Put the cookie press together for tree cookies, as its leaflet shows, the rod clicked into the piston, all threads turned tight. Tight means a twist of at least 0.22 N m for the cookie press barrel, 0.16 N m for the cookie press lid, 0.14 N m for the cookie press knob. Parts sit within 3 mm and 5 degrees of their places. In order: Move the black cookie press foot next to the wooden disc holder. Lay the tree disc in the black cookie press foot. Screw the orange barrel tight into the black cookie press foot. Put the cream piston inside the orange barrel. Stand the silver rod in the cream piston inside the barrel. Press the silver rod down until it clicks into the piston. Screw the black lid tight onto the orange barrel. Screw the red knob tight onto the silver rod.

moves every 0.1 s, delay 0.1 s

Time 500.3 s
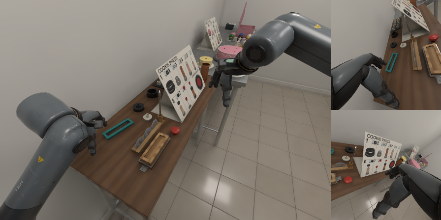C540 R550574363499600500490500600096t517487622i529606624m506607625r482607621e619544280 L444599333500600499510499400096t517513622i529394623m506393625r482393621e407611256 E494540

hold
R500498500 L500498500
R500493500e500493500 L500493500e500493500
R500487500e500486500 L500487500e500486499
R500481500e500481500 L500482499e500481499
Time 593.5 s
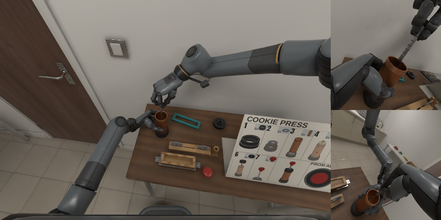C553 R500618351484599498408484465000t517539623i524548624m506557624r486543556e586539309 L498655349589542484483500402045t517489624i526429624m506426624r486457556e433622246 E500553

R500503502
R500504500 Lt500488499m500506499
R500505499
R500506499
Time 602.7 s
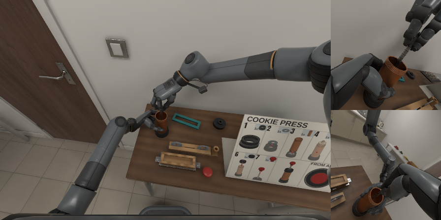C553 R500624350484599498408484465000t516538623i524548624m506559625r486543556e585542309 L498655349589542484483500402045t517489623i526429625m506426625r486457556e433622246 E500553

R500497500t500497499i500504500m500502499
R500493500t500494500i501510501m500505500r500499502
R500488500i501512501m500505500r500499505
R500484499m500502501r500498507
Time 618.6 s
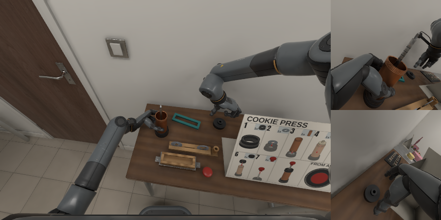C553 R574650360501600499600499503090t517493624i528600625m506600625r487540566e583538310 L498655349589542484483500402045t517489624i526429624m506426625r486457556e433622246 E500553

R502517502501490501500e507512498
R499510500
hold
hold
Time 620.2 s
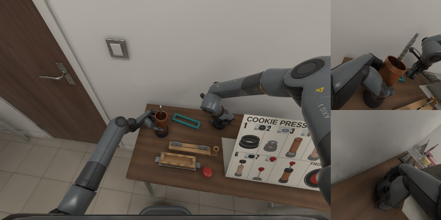C553 R576670361500600500598500518067t517504624i527587625m506586625r487540566e582554310 L499655349589542484483500402043t517487624i526430625m506426624r486457556e433622246 E500553

Ri500496500m500495500
Rt500498500i500496500m500500499
Ri500496500m500501500
Ri500496500
R500500500t500498500i500495500
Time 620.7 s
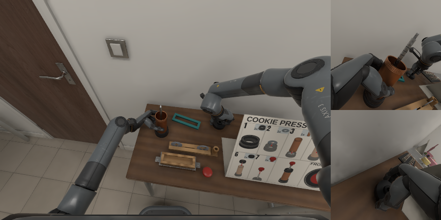C553 R576670361500600500598500518064t517503624i527582625m506584624r487540566e582554310 L499655349589542484483500402043t517487624i526430625m506426624r486457556e433622246 E500553

Ri500495500
Ri500495500
R500498500500499500500t500499500i500499500
R500487500500493500500t500514501i500494499m500493499r500501499
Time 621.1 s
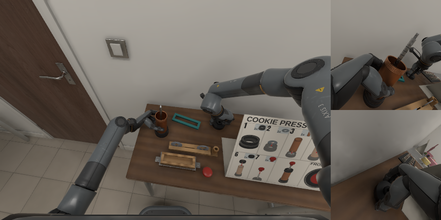C553 R576670361500600500598500518064t517501624i526577625m506584625r487540566e582554310 L499655349589542484483500402043t517487624i526430625m506426624r486457556e433622246 E500553

R498474500500486500500t501530499i499488498m500486497r500500497 L500500500501500500500
R489462499500479500500t502540495i499482496m500482495
R478456496500473500500t503537495i498481495r500500497e513460492 L499500499
R468456495500471500500t504537494i498479495m500483496r500500497e514464489
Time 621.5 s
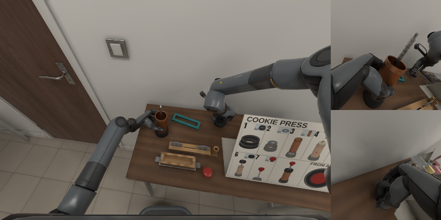C553 R574660361500600500593500537056t516506624i526576625m506580624r487540564e586544309 L498655349589542485483500402043t517487624i526430625m506426624r486457556e433622246 E500553

R462460494500471500500r500500497 L500500499501500500500
R460464494499471500500r500500497
R458465493499470500500r500500497
R457466493500470500500
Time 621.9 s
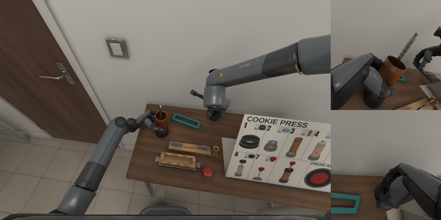C553 R559642359500600500568500574056t516506624i526576625m506580624r487540560e590529305 L498655349589543485483501402043t517487624i526430625m506426624r486457556e433622246 E500553

R456467493500471500500
R456468493499471500500r500501499
R456468493499470500500
R455469493499470500500
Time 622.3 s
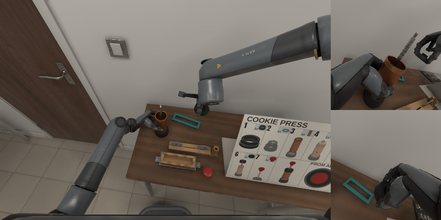C553 R539628356500600500529500596056t516506624i526576625m506580624r487540558e589518301 L499655349589543485483501402043t517487624i526429625m506426624r486457556e433622246 E500553

R455470492499471500500r500501499e493482494
R455471492499471500500e491483495
R454472492499471501500e492487497
R452475492499470501500
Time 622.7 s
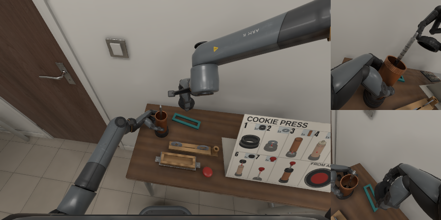C553 R520614353501600500484500599056t516506624i526576625m506580624r487542557e586510299 L499655349589543485483501402043t517487624i526429625m506426624r486457556e433622246 E500553

R453480493499471500500
R460492494499474500500
R471506496499480501500
R484514497499485501500
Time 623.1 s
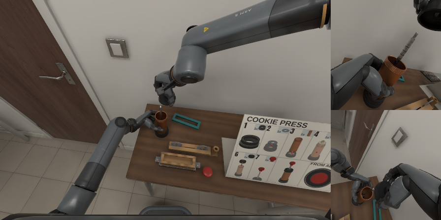C553 R500606350501600500444500583056t516506624i526576625m506580624r487542557e582509301 L499655349589543485483501402043t517487624i526429625m506426624r486457556e434622246 E500553

R496516499500490501500
R501510500500495501500
hold
R500500500
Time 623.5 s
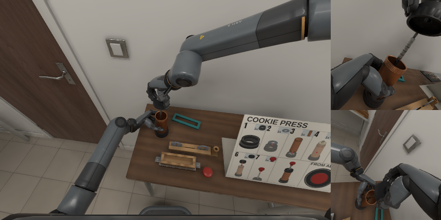C553 R496611349500600500431500573056t516506624i526576625m506580624r487542557e581515304 L498655348589543485483501402043t517487624i526430625m506426624r486457556e433622246 E500553

hold
hold
R499501499503500498500
R499501499506500496500
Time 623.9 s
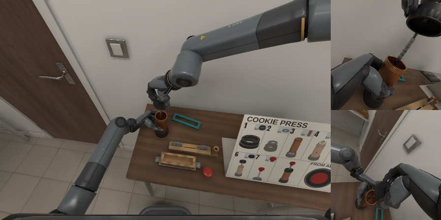C553 R496611349500600501432500573056t516506624i526576625m506580624r487542557e582515304 L499655348589543485483501402043t517487624i526430625m506426624r486457556e433622246 E500553

R498501498507500495500e483486499
R498502498508500495500 Lt504461489
R499504499508500495500
R499504499507500496500t505536494r500501500 L500500500
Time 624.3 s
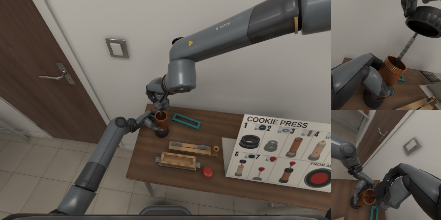C553 R495612349507599511431497572056t516506624i526576625m506580624r487542557e576511304 L499655348589543485483501402043t517487624i526429625m506426624r486457556e434622246 E500553

R499502499505500498500
R500500500502500499500
R500500500
hold
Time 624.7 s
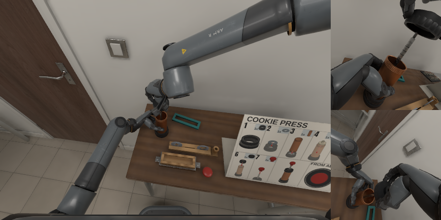C553 R495613349510598516431495572056t518505624i526576625m506579624r486543557e573510304 L498655348589543485483501402043t517487624i526429625m506426624r486457556e433622246 E500553

hold
R499501500
R499502500499500499500
R499504500
R499507500499500500500
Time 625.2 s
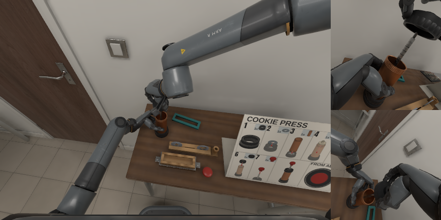C553 R495614349511598516431496572056t518505624i526576625m506579624r486543557e572510305 L498655348589543485483501402043t517487624i526429625m506426624r486457556e433622246 E500553

R499508500t502537494
R500508500
R500508500
R500509500
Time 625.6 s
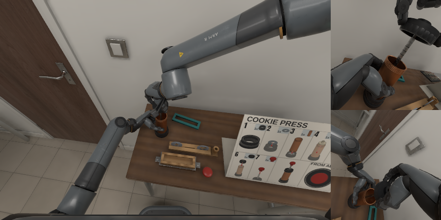C553 R494617349511598515431497572056t518506624i526576625m506579624r486543557e571512306 L498655348589543485483501402043t517487624i526430625m506426624r486457556e433622246 E500553

R500515500
R500521500
R499524500
R499523500
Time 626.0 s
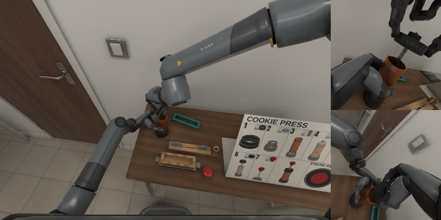C553 R495624349511598515431497572056t517506624i526576625m506579624r486543557e570517308 L498655349589543485483501402043t517487624i526429625m506426624r486457556e433622246 E500553

R500518499
R500511500
R500508500
R500507500
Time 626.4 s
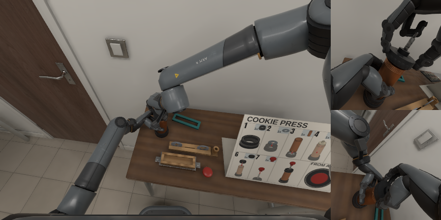C553 R494632349511598515431497572056t517506624i526576625m506579624r486543557e569523311 L498655348589543485483501402043t517487624i526430625m506426624r486457556e433622246 E500553

R500507500e496505502
R500506500t501537494e498502501
R499504500e499503501
Re498503501
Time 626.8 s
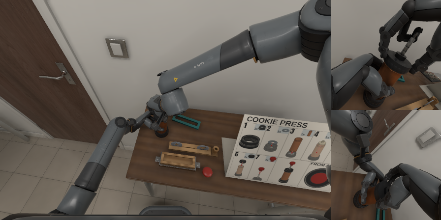C553 R494634349511598515431497572055t517505624i526575625m506579624r486543557e568525312 L498655349589543485483501402042t517487624i526429625m506426624r486457556e433622246 E500553

hold
hold
R500502502500513500500t503532496i499484497m500487497
R500502503500528500500t503529497i499486497m500489497
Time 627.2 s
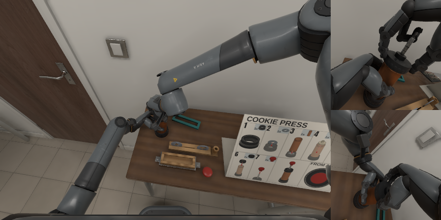C553 R494635349512598515433497574055t515505624i526575625m506579624r486543557e567525312 L498655349589543485483501402042t517486624i526429625m506426624r486457556e433622246 E500553

R500501505501541500500t504526498i499487498m500490498
R500501506501551500500t504524498i499488497m500491498
R501501506501554500500t503523499i499488498
R502501505500554500500t502522499i499489498m500492499
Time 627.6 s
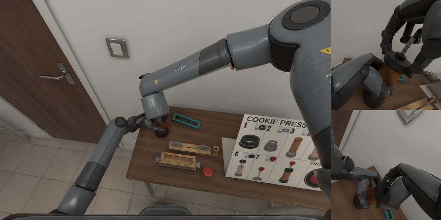C553 R495635350518598505491497600056t516504624i526575625m506579624r486543557e560532314 L498655349589543485483501402042t517487624i526429625m506426624r486457556e433622246 E500553

R504501504500554500500
R504501503501555500500t503521499
R504500502501555499500i499490498m500492498 Lt502462489i499520494
R505500500500555500500
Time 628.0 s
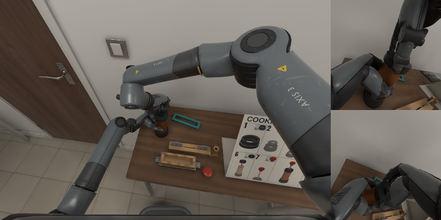C553 R496635352515598490566497575056t516505624i526575625m506579624r486543557e547542315 L498655348589543485482501402042t517487624i526430625m506426624r486457556e433622246 E500553

R505501499500554500500
R505501499500555500500
R504500498500554500500
R504500497500554500500t502519499
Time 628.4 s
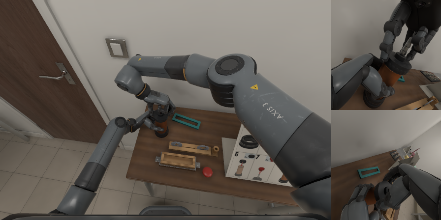C553 R498635352503598482600497502056t517505624i526576625m506580624r486543557e538554313 L498655349589543485483501402042t517487623i526430625m506426624r486457556e433622246 E500553

R503500496500554500500
R503501495500553500500
R502501495501553500500
R502501495501553500500t500519499
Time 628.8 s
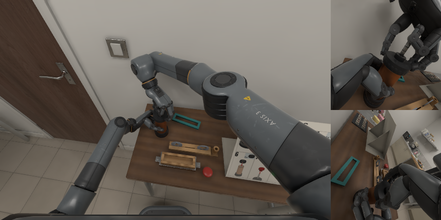C553 R499635350489598485569497428056t518505624i526576625m506580624r486543557e536564311 L498655349589543485483501402042t516487623i526431624m506426624r486457556e433622246 E500553

R501501495501553501500
R499501495501553501500
R498500494501554501500
R496500494500554501500
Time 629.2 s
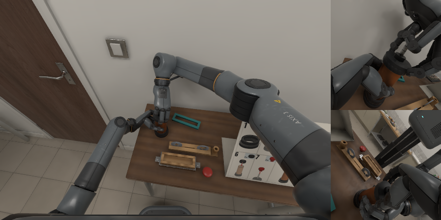C553 R499635348482598498495498400056t517505624i526576625m506579624r486543557e555569312 L498655349589543485483501402042t516487623i526431624m506427624r486457556e433622246 E500553

R495500495500554501500
R494500496500554501500
R494501497500554501500
R494501498500550501500
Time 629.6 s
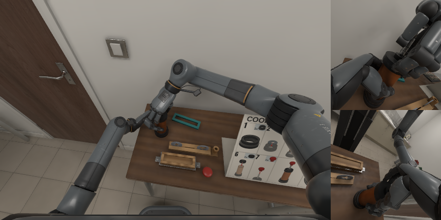C553 R497636347486598512424498435057t517504624i526575624m506579624r486543557e581576305 L498655349589543485483501402042t516487623i526431624m506426624r486457556e433622246 E500553

R496500499500532501500m500493499
Lt504461490i499518495
hold
hold
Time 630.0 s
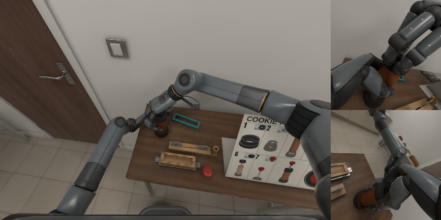C553 R496636347491598517405497468057t516504624i526575624m506579624r486543557e591576300 L498655349589543485483501402042t517487623i526431625m506426624r486457556e433622246 E500553

hold
Rt501515500i500493499m500495499
R499500500500497500500t500505501i500498500m500498500
R500500500500490500500t500499500i500501500m500501500
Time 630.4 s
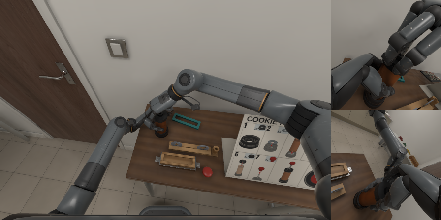C553 R496636347491598517405497468057t516504624i526575624m506579624r486543557e591576300 L498655349589543485483501402042t517487623i526431625m506426624r486457556e433622246 E500553

R501500500499481500500t500499500
R503500502499466499500t500499500i500502500m500503500
R504500504499451498500t499499500i500503500m500503500
R503500505498444497500t499496500i501507500m500507500r500499501
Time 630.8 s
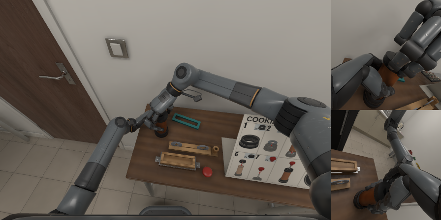C553 R497636347487598512424498435062t517500624i526577625m506581624r486543557e585576303 L498655349589543485483501402042t517487623i526430625m506426624r486457556e433622246 E500553

R501499505497443495500i501513500m500508500r500499505
R500498504498444494500t500499500i501510500r500498506
R500498504500445494500t501503500r500498506
R499498503501445494500t501505500r500499505
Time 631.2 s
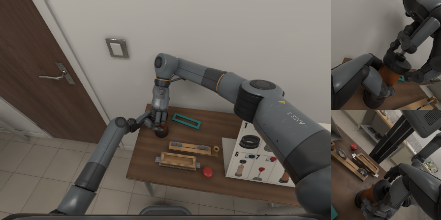C553 R498636348488599499497498400075t516498624i527589625m506589624r487541562e559570311 L499655348589543485483501402042t517487623i526430625m506426624r486457556e434622246 E500553

R498498503502445495500t500505500
R498498502503444495500t500504500r500500502
R499498501504444496500r500500501
R500499501503444497500
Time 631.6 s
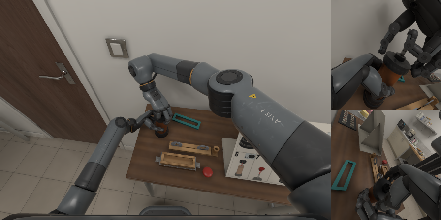C553 R497636349497600497572500431070t517503624i527589625m506589624r487540566e539563311 L499655348589543485483501402042t517487623i526430625m506426624r486457556e434622246 E500553

R501499501502446498500
R500499501501446499500
R500499501501446500500
R499499500500445500500
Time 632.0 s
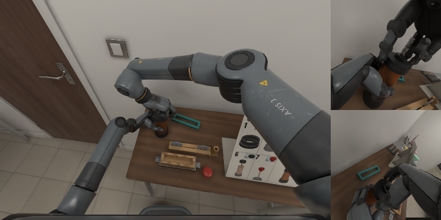C553 R497635350500600500600500507069t517504624i527589625m506589624r487540566e542552314 L499655348589543485483501402042t517487623i526430625m506426624r486457556e433622246 E500553

R499499499499445499500
R499500499499446499500
R499500500500446500500
R499500499499446500500
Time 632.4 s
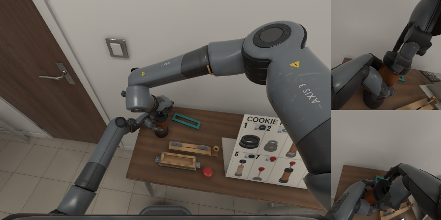C553 R497635350500600500562500578069t517504624i527589625m506589624r487540566e552540315 L499655348589543485483501402042t517487623i526430625m506426624r486457556e433622246 E500553

R499500499499445500500
R499500499499446500500
R500501498499447500500
R500501499499451500500
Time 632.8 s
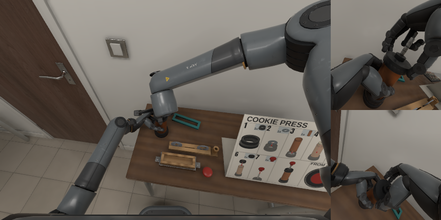C553 R496635349501600500484500599069t517504624i527589625m506589624r487540566e566531313 L498655349589543485483501402042t517487623i526430625m506426624r486457556e433622246 E500553

R500501498498456500500
R500500499498466501500e499484496
R499499502500483501500
R499499502500496501500
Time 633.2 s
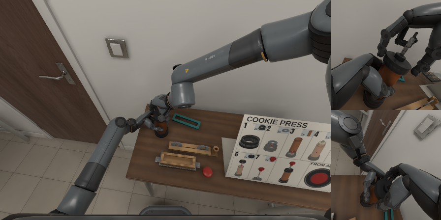C553 R497635349500600500432500573069t517504624i527589625m506589624r487540566e572525311 L498655348589543485483501402042t517487623i526431625m506427624r486457556e433622246 E500553

hold
R500500501
R500500501500501500500t500505500i499495500m500495500
R499500500500502500500
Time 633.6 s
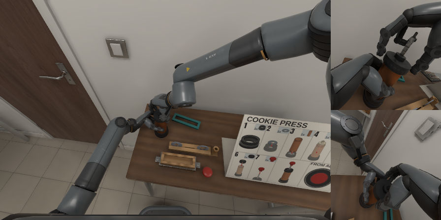C553 R496635349500600500431500573069t517504624i527589625m506589624r487540566e572524311 L498655348589543485483501402042t517487623i526431625m506427624r486457556e433622246 E500553

R499500500500503500500t500505500i499495500m500495500
R500500500500503500500t500499500i499495500m500495500
R500500500500503500500i500495500m500500501
R500500500500505500500t501505500i500499500m500499500
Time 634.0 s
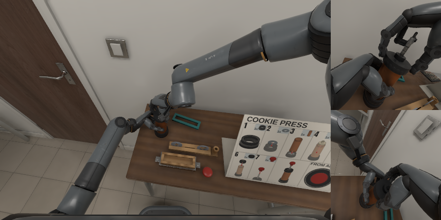C553 R496635349500600500434500575062t516505623i527583625m506584625r487540566e572525311 L498655348589543485483501402042t517487623i526431625m506427624r486457556e433622246 E500553

R500500500500513500500t501515500i500497500m500496499r500500498
R500500501501525500500t502522498i500493499m500491498r500500497 Li499518494m499519494
R500500502501538500500t501523498i499490499m500490498
R500499503501548500500t501523498i499489499m500488498r500500497e480513507
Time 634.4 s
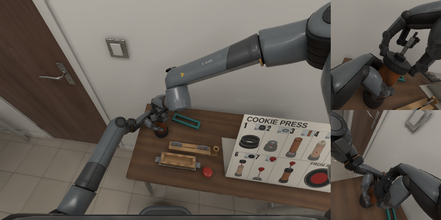C553 R496635349500600500457500591059t517509624i527582624m506584624r487540564e573529311 L498655349589543485483501402042t517487623i526430625m506426624r486457556e433622246 E500553

R501499502501555500500i499489499r500500497
R501500502501557500500
R501499501501558499500r500500497
R502499500501557499500
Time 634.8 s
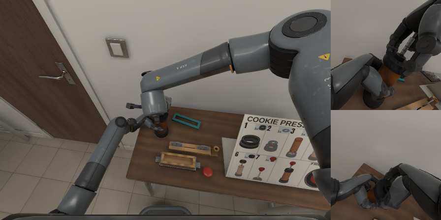C553 R497636350499600499537501593058t516508624i527581624m506584624r487540561e562536314 L499655348589543485482501402042t517487623i526430625m506426624r486457556e434622246 E500553

R502499500501558499500
R502499499501557499500r500501498
R501499498501557499500
R501500499501557499500
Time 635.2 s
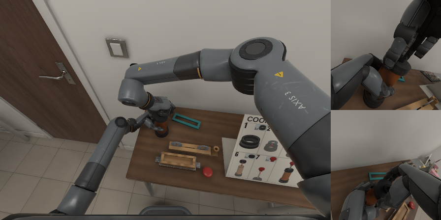C553 R497636350500600500595500531058t516508624i527582624m506584625r487541558e548547315 L499655348589543485482501402042t517487623i526431624m506426624r486457556e433622246 E500553

R501500499500557500500r500501499
R501500498500556500500
R500500498501557500500
R500500499501557500500
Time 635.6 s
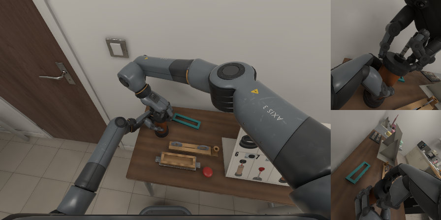C553 R497636349500600500585500448058t516508624i527582624m506584625r487542557e539559312 L499655348589543485483502402042t517487623i526431624m506427624r486457556e433622246 E500553

R500500499500557500500
R500500499500556500500
R500500499501557500500
R499500499501557500500
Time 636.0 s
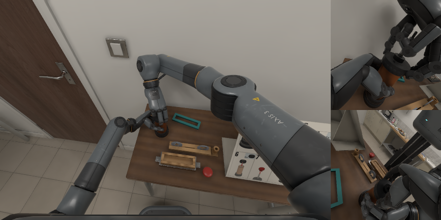C553 R497636349500600500515500401058t516508624i527581624m506583625r487542557e541566311 L498655348589543485483502402042t517487623i526431624m506427624r486457556e433622246 E500553

R499500499501557501500
R499500499501557501500
R498500499500557501500
R498501499500558501500
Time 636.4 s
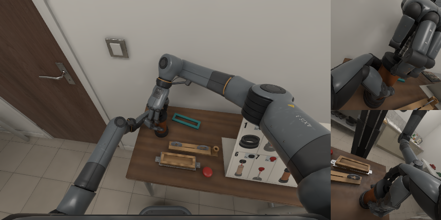C553 R497636349501600501435501424058t516508624i527581624m506583625r487542557e564572310 L498655349589543485483501402042t517487623i526431624m506427624r486457556e433622246 E500553

R498500499500547501500
R499500500500524501500
R498500500 L500501500
R497500501499500501500
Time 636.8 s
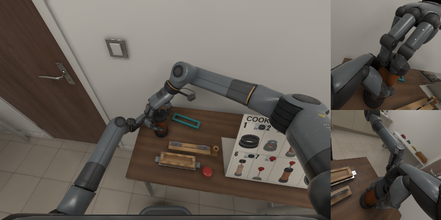C553 R497636349501600501405501469058t516508624i527581624m506583625r487542557e582575305 L498655349589543485483501402042t517487623i526431624m506427624r486457556e433622246 E500553

hold
hold
R500500499
Rt501513499i500495500m500494499
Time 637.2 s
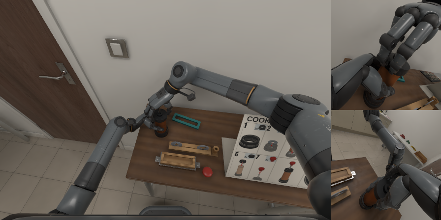C553 R496636349500600500405500469058t516508624i527581624m506583625r487542557e582575305 L498655349589543485483501402042t517487623i526431624m506427624r486457556e433622246 E500553

R499499501500498501500t500501500i500499500m500499500
R498499501500494501500t500499500i500501500m500501500
R499499501500487500500t500499500i500502500m500502500
R501499500500476500500t499499500i500503500m500503500 L501501499
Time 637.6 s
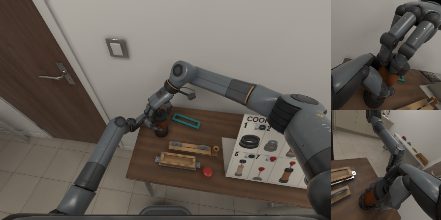C553 R496636349500600500407500463062t517505624i527582625m506584625r487542557e582575305 L498655349589543485483501402042t517487623i526431624m506427624r486457556e433622246 E500553

R501500501500460500500t499499500i500503500m500503500
R501500501499449500500t499497500i501506500m500504500r500499503
R500500501499446499500t500498500r500499505
R500499500500445499500r500499505
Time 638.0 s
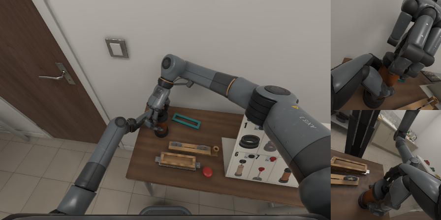C553 R497636349499600500445499417069t516502624i527587625m506588625r487541559e567573310 L498655348589543485483501402042t517487623i526431624m506427624r486457556e433622246 E500553

R501498500500445499500t501501500m500501500r500499506
R502499500500444499500t501502500r500499505
R502499501499445499500
R502499501499445499500
